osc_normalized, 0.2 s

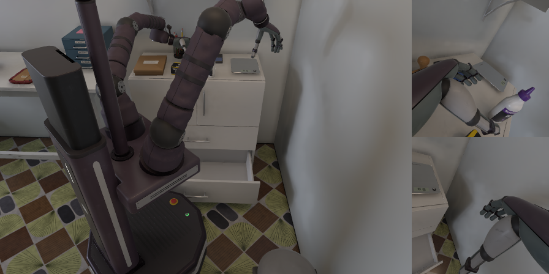R 696 -80 1048, 0 0 -100, 99 -10 0, 114, tips 15 -24 137, 21 109 141, 4 109 141, -13 110 136, -28 111 118. L 702 409 914, 10 -90 -42, -99 -12 1, 100, tips 15 16 140, 21 -99 140, 4 -99 140, -12 -101 136, -27 -103 121. Camera -332 -806 1517, 53 58 -62, 74 -68 0

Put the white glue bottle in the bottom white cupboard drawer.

[0.000, 0.000, 0.000, 0.000, 0.000, 0.000, -1.00, 0.000, 0.000, 0.000, 0.000, 0.000, 0.000, 0.000, 0.000, 0.000, 0.000, 0.000, 0.000, 0.000, 0.000, 0.000, -0.027, -0.152, 0.014, 0.019, 0.003, 0.001, -0.75, 0.000, 0.000, 0.000, 0.000, 0.000, 0.000, 0.000, 0.000, 0.000, 0.000, 0.000, 0.000, 0.000, 0.000, 0.000]
